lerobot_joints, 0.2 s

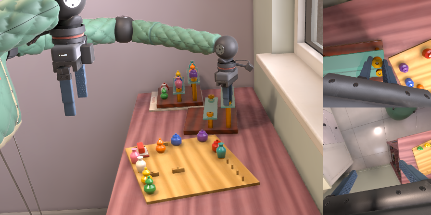R joints 145 87 -121 123 -75 108 -143, 524 -526 1179, 0 0 -100, 0 100 0, 110. L joints 84 45 -90 83 86 -85 -166, 898 311 889, 0 0 -100, -42 -91 0, 26. Torso joints 639. Base. Camera 755 -1461 1463, -6 95 -31, 100 4 -7
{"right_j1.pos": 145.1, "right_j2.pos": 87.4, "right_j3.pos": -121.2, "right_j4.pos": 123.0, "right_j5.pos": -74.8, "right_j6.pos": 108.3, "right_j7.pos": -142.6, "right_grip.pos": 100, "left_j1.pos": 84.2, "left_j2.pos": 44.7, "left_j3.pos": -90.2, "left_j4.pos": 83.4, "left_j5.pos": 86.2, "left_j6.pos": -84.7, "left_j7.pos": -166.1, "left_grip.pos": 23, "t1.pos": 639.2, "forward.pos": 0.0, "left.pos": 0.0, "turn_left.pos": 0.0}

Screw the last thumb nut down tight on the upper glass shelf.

{"right_j1.pos": 145.1, "right_j2.pos": 87.4, "right_j3.pos": -121.1, "right_j4.pos": 123.0, "right_j5.pos": -74.8, "right_j6.pos": 108.4, "right_j7.pos": -142.6, "right_grip.pos": 100, "left_j1.pos": 84.2, "left_j2.pos": 44.7, "left_j3.pos": -90.2, "left_j4.pos": 83.5, "left_j5.pos": 86.2, "left_j6.pos": -84.8, "left_j7.pos": -166.0, "left_grip.pos": 7, "t1.pos": 639.0, "forward.pos": 0.0, "left.pos": 0.0, "turn_left.pos": 0.0}
